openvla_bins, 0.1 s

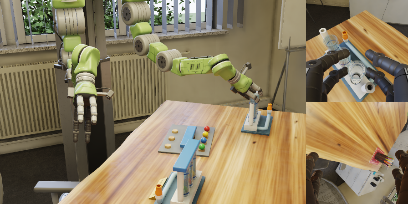R -202 82 1057, 6 90 -44, 28 -44 -85, 126, tips 18 -74 147, 18 74 147, -18 74 147, -18 -74 147. L 444 -27 1567, 70 48 54, 46 28 -84, 26, tips 18 21 146, 18 -21 146, -18 -22 147, -18 22 147. Base. Camera 652, -3 -95 -33

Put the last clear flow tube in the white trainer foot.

128 128 128 128 128 128 255 128 128 128 128 128 128 128 128 128 128 128 128 128 130 129 128 128 128 53 128 128 128 128 128 128 128 128 127 128 128 128 128 128 128
